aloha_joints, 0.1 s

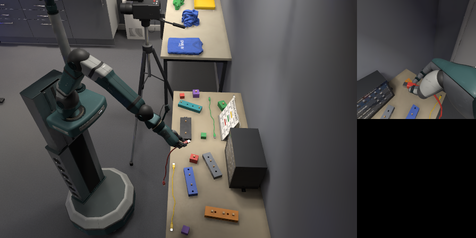R joints -2 24 102 3 60, 721 59 433, 42 54 -73, 74 -67 -7, 1, tips 15 36 124, 16 58 125, 7 45 62. Torso joints 836. Base. Camera 1051 -653 1423, -31 61 -73, 88 47 2
[-0.034, 0.427, 1.776, 0.045, 1.051, 0.01, 0.015, 0.036, 0.124, 0.016, 0.058, 0.125, 0.007, 0.045, 0.062, 0.836, 0.000, 0.000, 0.000]

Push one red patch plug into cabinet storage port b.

[-0.002, 0.423, 1.776, 0.060, 1.042, 0.00, 0.019, 0.066, 0.110, 0.022, 0.028, 0.109, 0.007, 0.045, 0.062, 0.836, 0.000, 0.000, 0.000]
